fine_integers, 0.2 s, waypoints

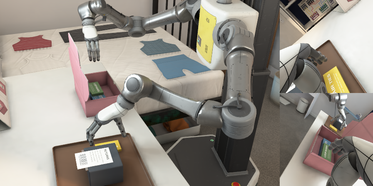R 635 -149 919, 0 9 -100, -7 99 9, 104, tips 7 -23 126, 25 126 126, 7 126 128, -11 126 123. L 608 413 841, 1 1 -100, -99 -15 -1, 104, tips 9 11 133, 25 -110 136, 6 -113 135, -12 -113 131. Base. Camera 632 1354 1578, -13 -85 -51, -99 14 1
63452,-14909,91867,1113,-31358,-1399,10370,719,-2341,12646,2503,12581,12650,663,12604,12761,-1105,12621,12318,60831,41322,84130,-23767,20336,-111,10370,864,1089,13275,2498,-11013,13559,627,-11290,13537,-1169,-11308,13066,0,0,0

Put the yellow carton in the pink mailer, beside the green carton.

63426,-14922,91885,1035,-31340,-1362,10353,757,-2298,12640,2498,12595,12644,661,12565,12757,-1101,12622,12314,60867,41292,81061,-23771,20339,-112,10370,897,1103,13302,2515,-11286,13459,624,-11303,13536,-1164,-11321,13064,21,90,-5
